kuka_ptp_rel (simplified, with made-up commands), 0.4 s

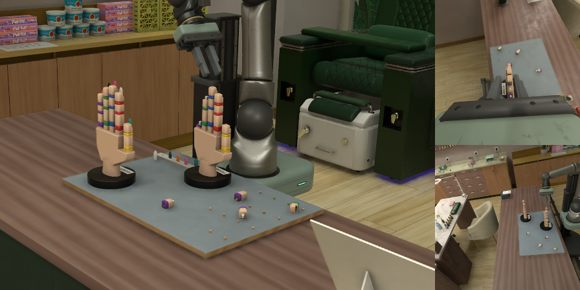R joints 48 -15 -31 107 30 75 -77, 192 -334 304, 63 -8 -78, -13 -99 0, 27. Torso joints 318. Base. Camera 1466 -1541 670, -68 66 -30, 69 72 3

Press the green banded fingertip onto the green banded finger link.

PTP_REL {A1 0.01, A2 -0.03, A3 -0.05, A4 0.00, A5 0.01, A6 0.04, A7 -0.04}
SET_base({forward 33.1, left 0.0, turn_left 0.00})
